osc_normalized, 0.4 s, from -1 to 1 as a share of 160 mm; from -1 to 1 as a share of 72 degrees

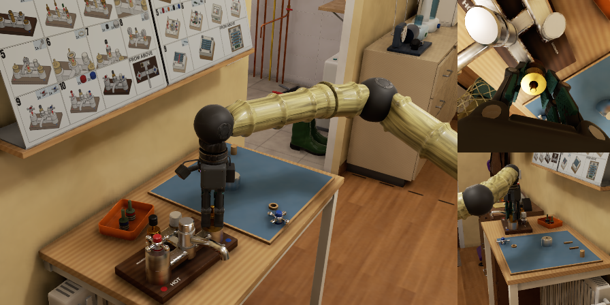R 828 -173 95, 0 1 -100, 27 -96 -1, 38. Base. Camera 577 797 781, 19 -87 -46, -97 -23 3

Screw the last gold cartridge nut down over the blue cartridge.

[0.001, -0.001, -0.015, 0.000, 0.000, 0.000, 0.49, 0.000, 0.000, 0.000]
